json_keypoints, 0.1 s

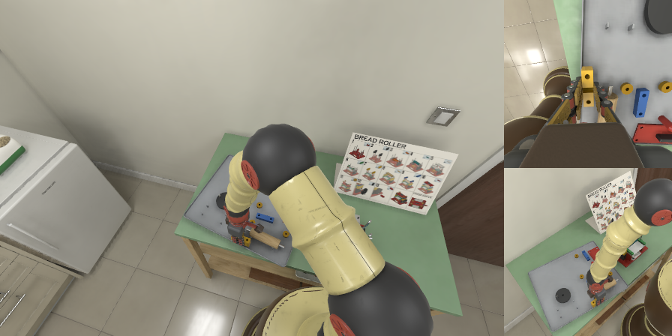R 416 212 46, 0 -1 -100, 91 -41 0, 21. Base. Camera 52 190 974, 62 -4 -79, -6 -100 0
{"arm": {"points": [415.5, 212.6, 166.3, 396.9, 220.4, 46.3, 434.3, 203.4, 46.4]}, "base": [0.0, 0.0, 0.000]}

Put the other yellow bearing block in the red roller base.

{"arm": {"points": [415.7, 212.7, 173.5, 406.5, 216.3, 53.5, 425.0, 207.8, 53.6]}}
